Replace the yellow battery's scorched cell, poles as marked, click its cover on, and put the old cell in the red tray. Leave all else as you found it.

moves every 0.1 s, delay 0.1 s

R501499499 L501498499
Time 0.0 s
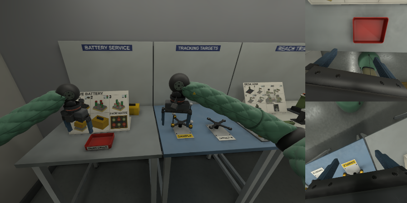C524 R531586367500600500401500512110e641578329 L406597369500600500599500488110e322591289

R501498499 L501497499
R501494498e498497501 L501494499e503499504
R501489498e498492501 L501489498e503494504
R501484498e498487501 L501483498e503489503
R501480499e498484501 L501480498e503486504
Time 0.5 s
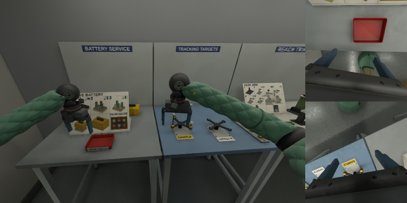C524 R531586367500600500401500512110e641578329 L406597369500600500599500488110e322591289

R501476499e497480502 L501476499e503483505
R501473499e497478503 L501472499e504483507
R501473499e497479502 L501472499e504483507
R501476499e497480502 L500476499e503483505
R501480498e497483501 L500480499e503485504
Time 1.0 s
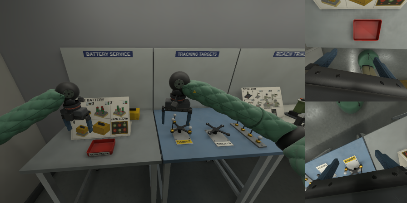C524 R531584367500600500401500512110e641578330 L406595369500600500599500488110e323592290

R501478498e497482501 L501478498e503484504
R501478498e497481501 L501477498e503483504
R501477499e497480502 L501476499e503482505
R501477499e497481502 L501477499e503484505
R501479499e497482502 L501479498e504485505
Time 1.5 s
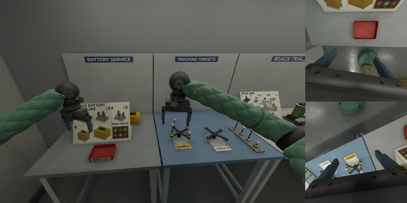C524 R531584367500600500401500512110e641578329 L406595369500600500599500488110e323592289

R501480498e497483501 L501480498e503486504
R501479498e498482501 L501478499e503484504
R501478498e497481501 L501478499e503483505
R501476499e497480502 L501476499e504483505
R501477499e497480502 L501476498e504483505
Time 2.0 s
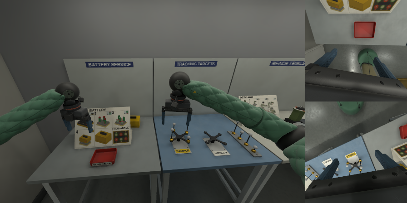C524 R531584367500600500401500512110e641578329 L406596369500600500599500488110e323592289

R501477499e497480502 L501477498e503483504
R501478498e497481502 L501477498e503483505
R501479498e497483502 L501479499e503485505
R501481498e497484502 L500480499e504487505
R501479499e497482502 L500479499e504486505
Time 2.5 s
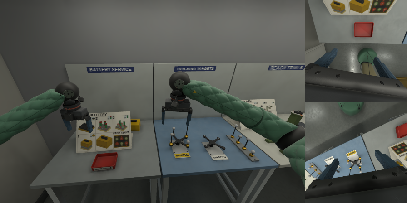C524 R531584367500600500401500512110e641578329 L406595369500600500599500488110e322591289

R501479499e497482502 L501478498e504485505
R501479498e497482502 L501479498e504485505
R501479498e497482502 L501479498e504485505
R501480498e497482501 L501480498e503484504
R501484499e498484501 L501483499e503484503
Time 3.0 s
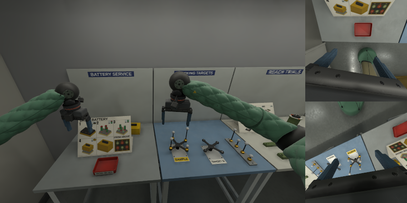C524 R531584367500600500401500512110e641578329 L406596368500600500599500488110e322592289

R501489499e498490501 L501489499e503492503
L501494498e504499505
hold
L501497499
hold
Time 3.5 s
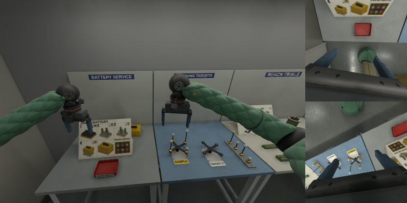C524 R531586367500600500401500512110e641578329 L406598369500600500599500488110e322591288

hold
hold
B501502500
R501498498 B505508501
B510516503
B514524504
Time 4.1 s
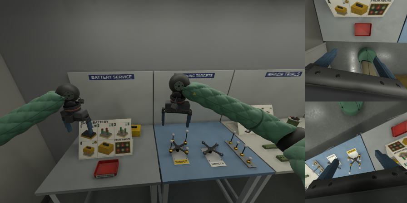C524 R530586367500600500401500512110e638578331 L406597369500600500599500488110e319591289

B518531505
B522537505
B525542506
B528546507
B529549508
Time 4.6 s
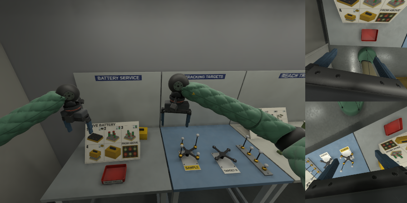C524 R530586367500600500401500512110e638578331 L406598369500600500599500488110e319591289

B530552509
B530552508
B530551508
B529549508
B528546508
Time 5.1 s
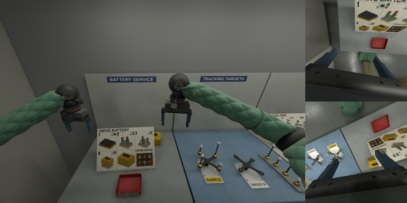C524 R531586367500600500401500512110e639578331 L406597368500600500599500488110e320591289

B525541506
B521535505
B517529505
B513522504
B509515502
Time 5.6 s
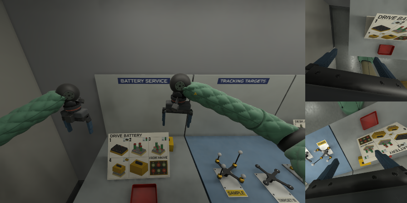C524 R532586366501600500401501512110e643578327 L407598368500600500599500488110e324591287

B504507501
hold
hold
hold
hold
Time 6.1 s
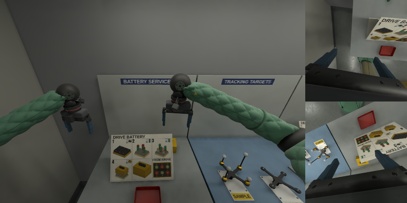C524 R532586366500600500401500512110e642578328 L407597368500600500599500488110e323591288

hold
R500499499500512500500e505479499 L506489502500502500460e506495515
R501499498500525500500e512460496 L513478504500505500460e508488523
R504497498501531500500e509468497 L519471506501506500460e513487530
R503498498500533501500e502488500 L522470508500507500460e514487532
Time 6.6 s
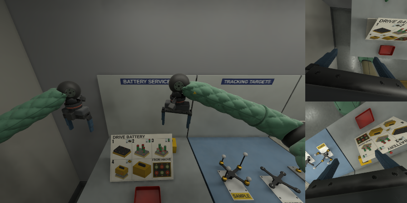C524 R531586367501600500406501535110e646566327 L410592370500600500599500483087e325586294

R502498498500533501500 L523471509500507500464e514483532
R501498499500534500500 L526474512500508500500e515480533
R500498499500536500500 L530476514500509500500e520481537
R500498499500539500500 L535478516500509500500e524484540
R500498498501544500500 L542483519501510499500e530484543
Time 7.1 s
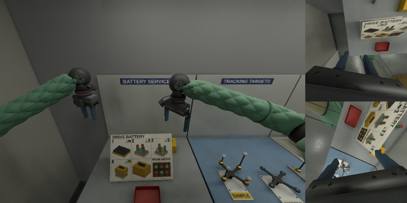C524 R531586367500600499447501585110e645564327 L423578377500600499595500469040e332575312

R501499497501548500500 L549488521501511499500e530479542
R501498498500550500500 L552493523500511500500e533471542
R502499498500549500500 L551497522500510500500e531468537
R501498498500549500500e497502503 L550498523501510499500e532465534
R500499498500549500500 L549498523501510499500e533464531
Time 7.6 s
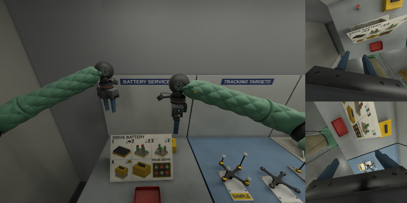C524 R531585366501600500532500595110e645562326 L449574389500600499587500451040e347558330

R500497498501550500500 L550497523501510500500e537468532
R500499498501550500500 L550499523501510500500e544482535
R501499498500551500500 L552500524501511500500e549496537
R501498499500546500500e501487499 L551499524500511499500e550501535
R501499499500538500500e503476497 L551499524500510499500e550501532
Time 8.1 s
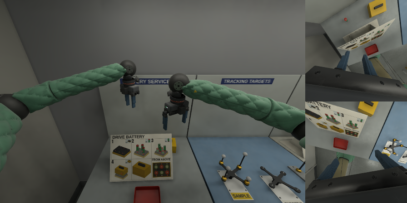C524 R530586366500600499595500532110e646558326 L475575403499600500576500435040e369549347

R502502502500528501500 L550499523501510499500e552501530
R506508508499519502500 L550498522501511500500e554500528
R511518517498514503500 L551499523501511500500e555502526
R515524525497514504500 L550500523501510500500e555501523
R516529529496517504500 L550505523500511500500e557502521
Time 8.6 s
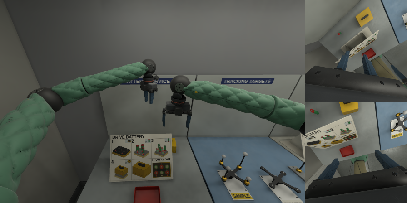C524 R532590371498600498600502492110e648557324 L498574414500600500564500423040e389547358

R516532530496518504500 L548512522500512500500
R515532529497518504500 L543521520501512499500
R514532527497518504500 L534533516501512499500
R512533527497518504500 L524543511501513499500
R511534527497518504500 L515551507501512499500e522529506
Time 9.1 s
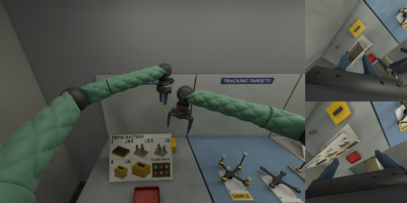C524 R540607386489599492591507460110e650567320 L521583426499600499546500411040e412550365

R511535526497518504500 L508554505501511499500e515528504
R511536526496518504500e494531500 L507555503500511500500
R511536525496518504500e493530500 L507553503500510500500
R510539522497518504500e493529500 L507554502500510499500
R510539522497518504500e493526500 L506554502501510499500
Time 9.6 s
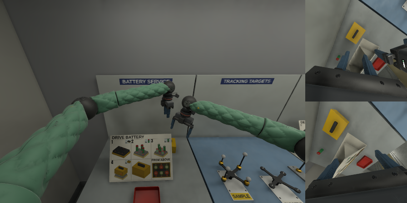C524 R548630402477597491570510429110e651583318 L529615429499600499524500403040e418566366

R509539521497518504500e491524502 L507552502501510500500e519540500
R508540522497519504500 L507554503500511500500e522540499
R508541521497518504500 L507555503500511500500
R508541520496518505500 L506552503501510499500
R508542519496518505500 L506552502501510500500
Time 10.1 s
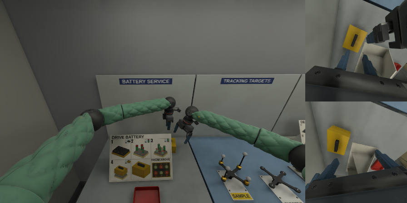C524 R552649413468594493545509411110e649592317 L533641431500600499507499400040e423580366

R508542519497518504500 L506546502500509500500
R508542520497519504500 L505537501500507500500e523520498
R508541520497519504500 L502523500501505500500
R508540519497518504500 L500509500
R507537518497516503500
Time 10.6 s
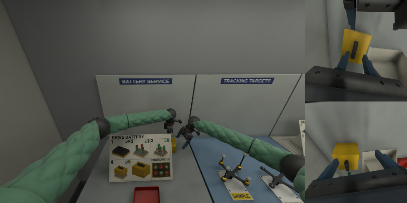C524 R557675425458591499509503400110e643607315 L536664432499600500492500400040e429591364

R506529514498513502500
R503520509499509502500
R502508504500505501500
hold
hold
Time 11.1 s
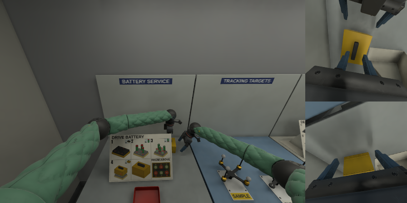C524 R560686430454589504492500400110e640612315 L536664433499600500492500400040e429591364

hold
L499498499
hold
R497497499 L498497498
R497496499 L497496498
hold
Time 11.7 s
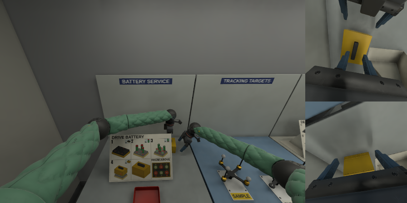C524 R560686431455589504492500400110e640611316 L535664432499600500492500400040e428590364

hold
hold
R493507501 L504506501500500499500
R488514503500499500500 L508514502
R484517504 L508521502
R485513504 L505522501
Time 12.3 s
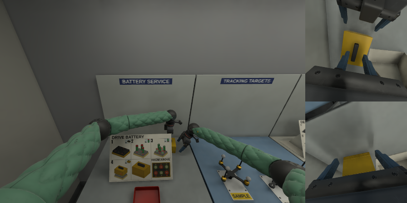C524 R557689432454589504492500400110e637613317 L537667433500600500492500400040e431592365

R487510501 L502519499
R489507499 L500515499
L499508499
R498499499
hold
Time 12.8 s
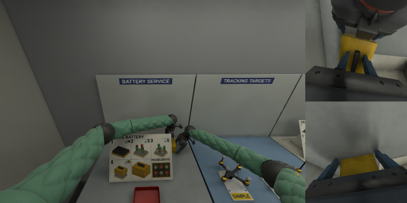C524 R552695432455589504492500400110e633616319 L539677434500600500492500400040e435598363

hold
R499498499499500500488 L498498499500500500460
hold
hold
hold
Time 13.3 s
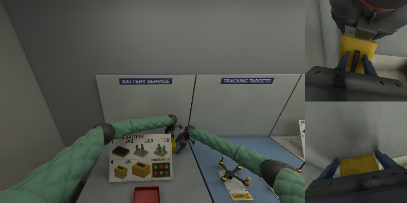C524 R552695433454589503492499400104e632616319 L539677434500600500492500400031e434598363

hold
hold
R499498499501500499496
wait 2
L499496499
L499494499e512499501
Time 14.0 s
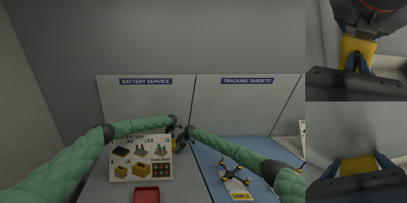C524 R552695432455589503492499400102e632616319 L539677434500600500492500400015e434597363

L499491499
L499487499
L499486498
L499485499
L499489499
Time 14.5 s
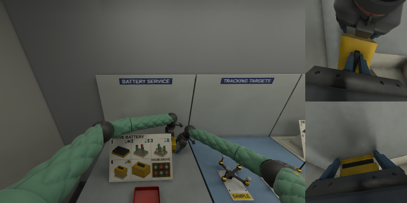C524 R552695432455589503492499400102e632616319 L539672433500600500492500400015e433595364

L499494499
hold
hold
R499498499501500500510
hold
hold
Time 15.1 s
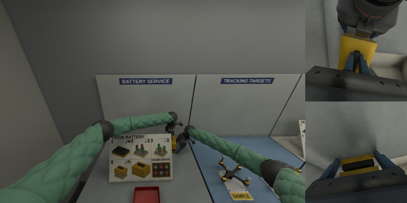C524 R552695432455589503492499400102e632616319 L539670434500600500492500400015e433594364

hold
R500497499 L499496499
R507491499 L499486499
R513484498500498499500 L498473499
R510477498501493496500 L492460499e500484504
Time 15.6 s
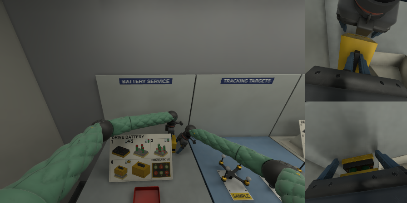C524 R554693432455589503493500400110e634615318 L539667434500600500492500400015e433593364

R501472498503487493500 L483455498e492480504
R495469498503484490500 L467456501e480482502
R493468499503484490500 L454465501e471488499
R493470499503485490500 L448471501e466491496
R495469500503484491500 L449472501e467490495
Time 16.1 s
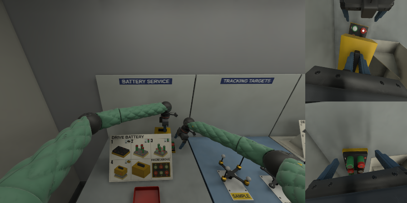C524 R554677432470595498520504402110e635603324 L521646434500600500492500400015e414581364

R495470499503484491500 L450473501e469492494
R495473500503484490500 L449474501e468493492
R493479500504484490500 L446478501e466493490
R489486500503484491500 L445484501e469495490
R487495500503485491500 L444493501e471499489
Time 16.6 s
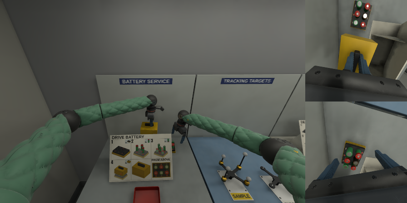C524 R551665432487599497549504413110e631593330 L494635435500600500492500400015e392576358

R486502501503485491500 L443500502e471503487
R488506500503488492500 L444509501e472506486
R491507500502491494500 L448517501e476511486
R496505499501495497500 L450525501e480514487
R499500499 L455529500e484515488
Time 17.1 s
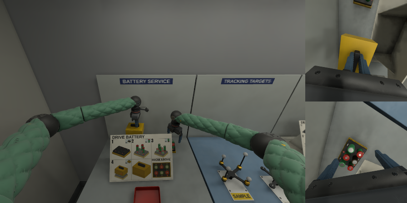C524 R546669433500600500565500424110e625591334 L466642437501600500492500400015e373578348

L457532500e486514489
L458535500
L458535500
L457536500
L458536500
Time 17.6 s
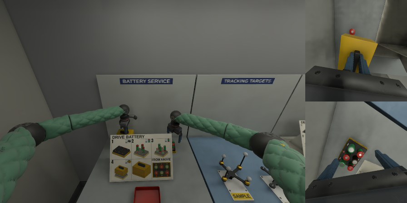C524 R546668433499600500565500424110e625591334 L445659438500600500492500400015e364583341

L462533500e497514494
L468526500e500510497
L476519500
L488508499
hold
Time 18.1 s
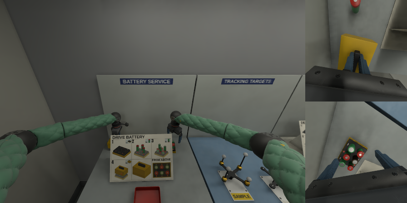C524 R547669433499600500565500424110e626591334 L428675438501600500492500400015e358588335

hold
hold
hold
hold
R501499498 L502498499
R502499498
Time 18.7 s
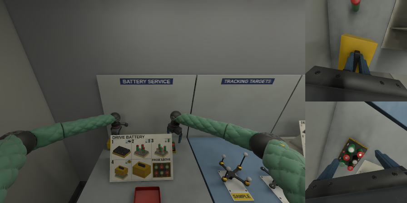C524 R546669433499600500565500424110e625591334 L427675438500600500492500400015e358588335

hold
hold
R501498498 L501497498
hold
R498500497500500500460 L501501499
R493503496500500500460 L501507499
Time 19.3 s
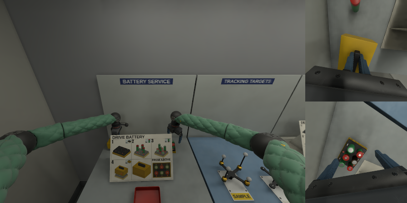C524 R547669433499600500565500424110e626591334 L428675438500600500492500400015e358589335

R489506495500500500460 L501511498
R488506494500500500460 L501512498
R488506494501499500472 L501508499
R488505494 L502502499
R488506493500500500500 L502499498
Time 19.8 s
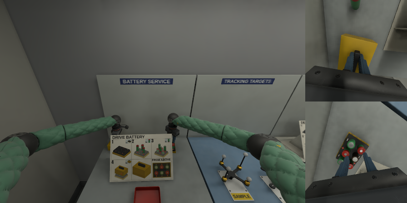C524 R540673430500600500566501424042e623594335 L428681438500600500492500400015e359591335

R488506493
R490510495
R494516496
R498521497
R500521498
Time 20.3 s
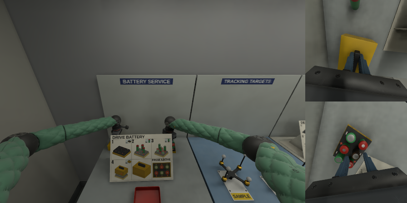C524 R536679429500600500565500424042e620596336 L428681438500600500492500400015e359591335

R500515499
R500506499
hold
hold
R501498499500500499460 L501498499500500500528
R501498499500500499460
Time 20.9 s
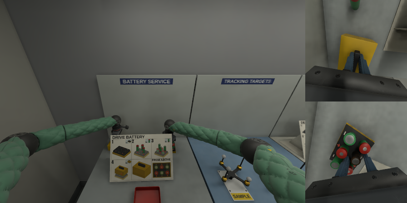C524 R535685429500600500565500424042e618600335 L428681438500600500492500400015e359591335

R501498499500500500460
R501499498500500501474
hold
hold
hold
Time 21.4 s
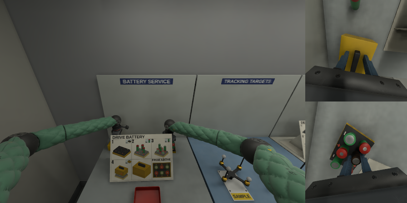C524 R535685429500600500565500424025e618600335 L428681438500600500492500400043e359591335

hold
R501487499 L500486499
R501473499500500500500 L503474499500500499500
R501458499 L516473501499500494500
R501448498 L530480502499500488500e514505510
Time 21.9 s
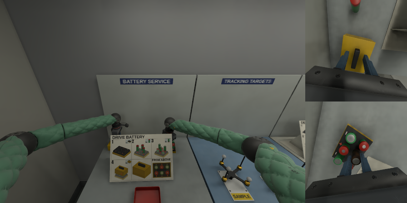C524 R535676428500600500565500424025e620595335 L431674438504600499492500400043e358590335

R500444497 L541490504499500484500e519511512
R499444495 L545497506499500481500e522518512
R498443493 L549501506498500480500
R497444492e498475506 L547501506498500481500
R497445491 L540499504499500484500
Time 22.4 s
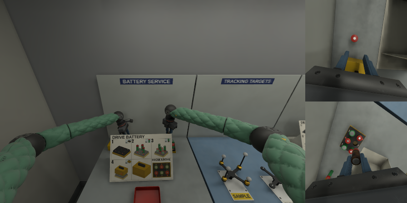C524 R534647426500600500565500424025e625581336 L454672442536593496491499400043e365596338

R497443490 L530499502500500487500
R497443489 L517498500500500492500
R497444489
R495445486
R492449481
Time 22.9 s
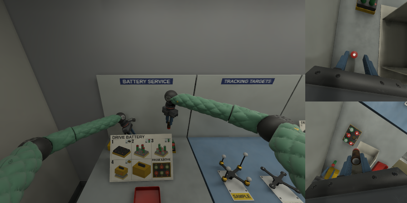C524 R532620422500600500565500424025e628570337 L462672443547588496491500400043e368601339

R489457471
R485466462
R482477454
R480488450
R479495448e500501500
